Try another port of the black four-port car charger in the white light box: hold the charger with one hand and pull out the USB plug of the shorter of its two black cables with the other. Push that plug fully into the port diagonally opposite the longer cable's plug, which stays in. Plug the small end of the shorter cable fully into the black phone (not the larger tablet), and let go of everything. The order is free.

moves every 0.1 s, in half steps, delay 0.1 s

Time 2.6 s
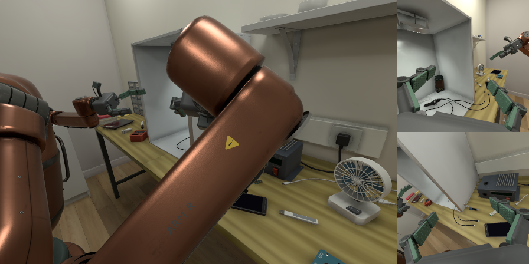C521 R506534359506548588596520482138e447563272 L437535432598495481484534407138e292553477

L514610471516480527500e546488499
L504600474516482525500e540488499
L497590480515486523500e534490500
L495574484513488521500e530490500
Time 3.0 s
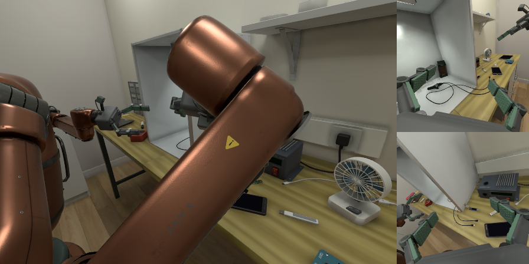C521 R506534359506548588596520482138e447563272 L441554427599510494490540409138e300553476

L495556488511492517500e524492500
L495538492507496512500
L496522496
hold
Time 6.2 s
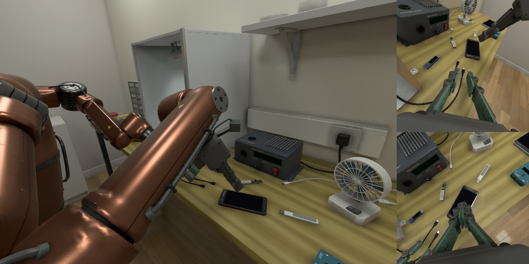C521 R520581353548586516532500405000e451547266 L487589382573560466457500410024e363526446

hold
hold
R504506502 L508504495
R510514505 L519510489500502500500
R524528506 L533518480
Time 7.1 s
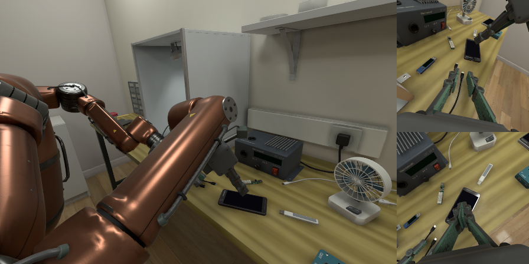C521 R525587354547587516533500406000e453549268 L493593378572560465456500410024e368526438

R514528505
R504516502
hold
hold
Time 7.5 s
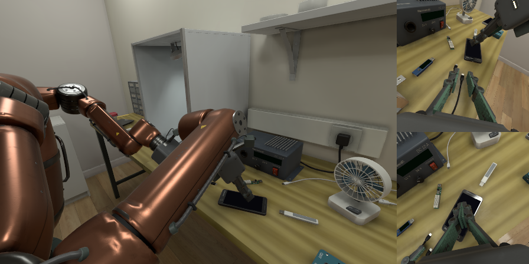C521 R528592355547587517533500406000e454551270 L495594377572560465456500410024e369527436

L500500500
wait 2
L498500500
L498504500
L498506500
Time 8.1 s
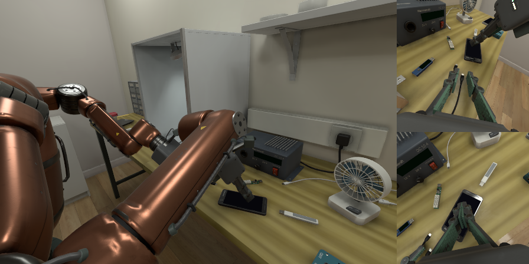C521 R528593355547586517533500406000e453551270 L495594377572560465456500410024e369527435

L500508500
L500498500
hold
hold
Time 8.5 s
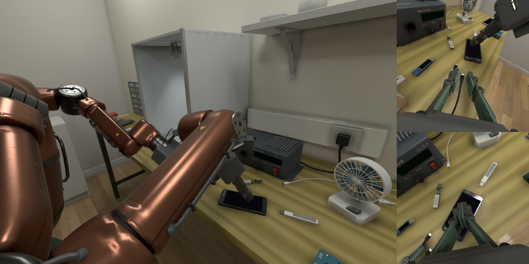C521 R528593355547586517533500406000e453551270 L495594377573559465456500410024e369528436

hold
L498500500
hold
L498500500500500500476
L496498502
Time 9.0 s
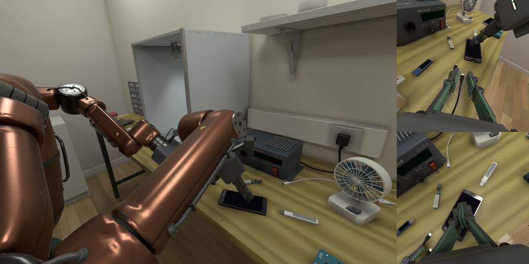C521 R528593355547587517533500406000e453551270 L495594377572560465456500410024e369527435

hold
L496498502
hold
hold
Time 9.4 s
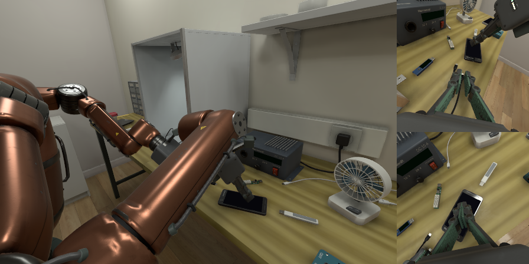C521 R528593355547587517533500406000e453551270 L494594377572560465457500410010e369527436

hold
R500502500 L496492498
R500506500 L490484495
R498508502 L482482493502494504500
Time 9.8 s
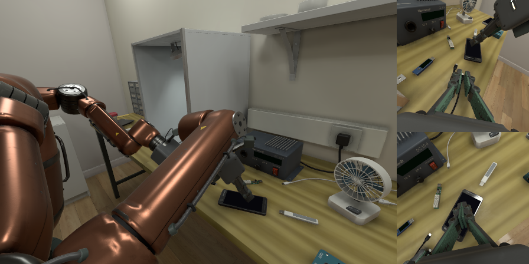C521 R528593355547587517533500406000e453551270 L494594377572560465456500410009e369527436

R494510502 L473484490503486510500
R486510507 L467492488505476516500
R473510512 L463496488507472518500
R459510519 L463500488507472518500
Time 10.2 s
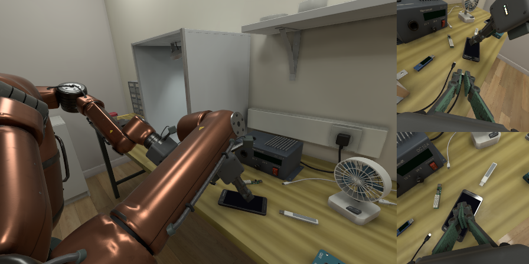C521 R528593355548586517533500406000e453551270 L490592376572563471462500407009e368526438

R455510521 L469504490505474516500
R450510523 L482508493503482510500
R448510523 L494512496
R448510525 L500510498
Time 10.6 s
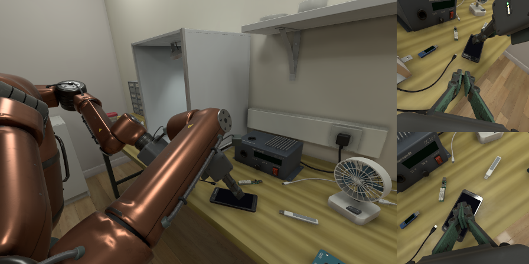C521 R521593358548586517533500406000e453552270 L485592374569571483477500403009e369524436

R450510523
R459510519
R469510514
R480516507
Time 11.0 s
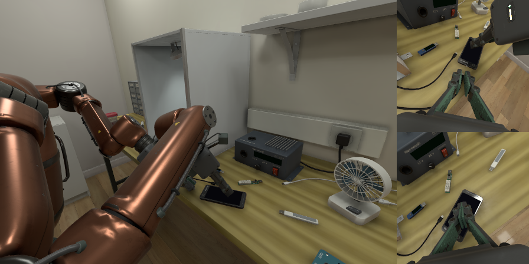C521 R514593362549586517533500406000e453553270 L485593374569571485478500402009e370525435

R488522503
R492528501
R492534501 L500500500
L502500500500500502500
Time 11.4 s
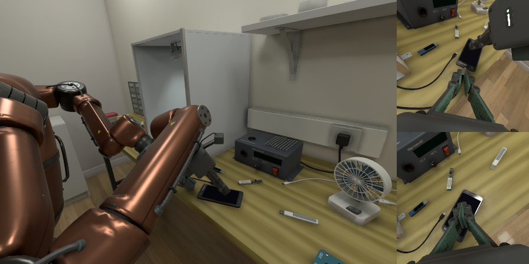C521 R512593363550585517533499406000e453553270 L485593373569571485478500402009e370525435

hold
hold
hold
hold
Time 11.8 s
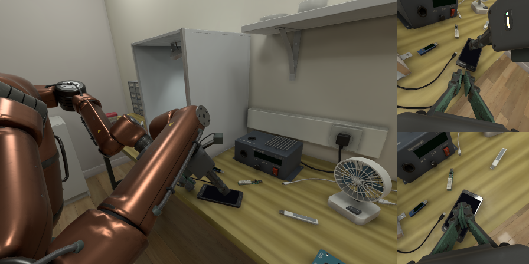C521 R512593363550585517533499406000e453553270 L485593373568572485478500402009e370524435

hold
hold
L504504502
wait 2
L502502502
hold
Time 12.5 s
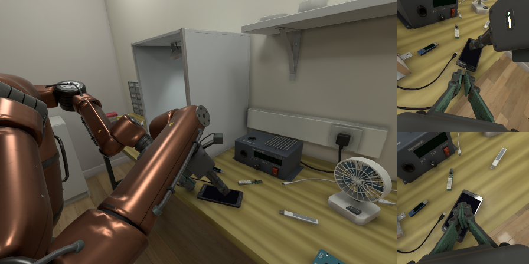C521 R512593363550585517533499406000e453553270 L485593374568571485478500402009e370524435

hold
L508502501
L514504499
L518504495
L520504493
L518502495
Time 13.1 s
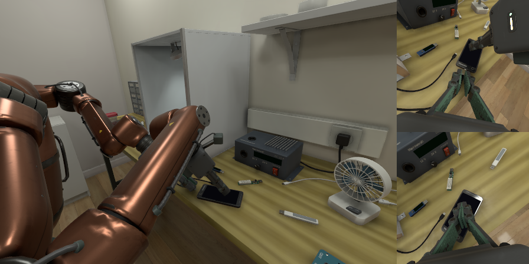C521 R512593363550585517533499406000e453553270 L486594373568572484478500403009e371524434

L516502495
L512502497
L510502499
hold
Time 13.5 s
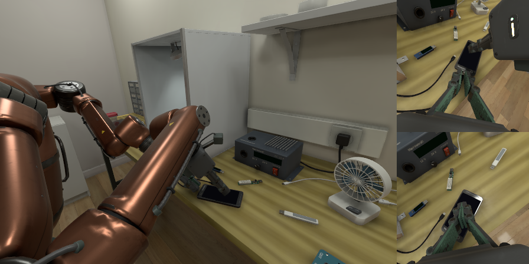C521 R512593363550585517533499406000e453553270 L489594372568572484478500402009e372524431

hold
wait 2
L504502498
hold
hold
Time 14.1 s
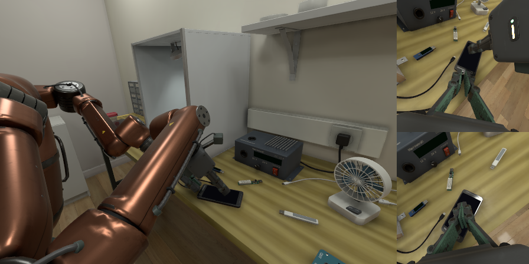C521 R512593363550585517533499406000e453553270 L489594372568572485478500402009e372524430

L506502500
hold
hold
L504500500
L502498500
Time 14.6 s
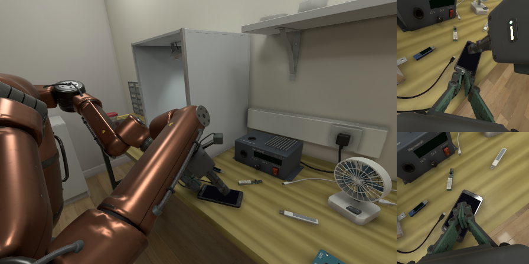C521 R512593363550585517533499406000e453553270 L489594372568572485478500403009e373524430

L502498500
L502498500
L500496496
L499498492
L499498490
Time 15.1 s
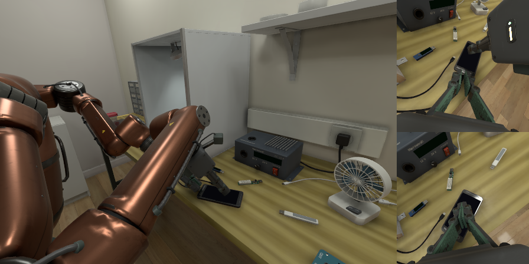C521 R512593363550585517533499406000e453553270 L490593372568572485478500402009e373523430

L497498488e498512502
L499498490e498512502
L499500488498504498500e496512504
L499500490497510492500e491514515
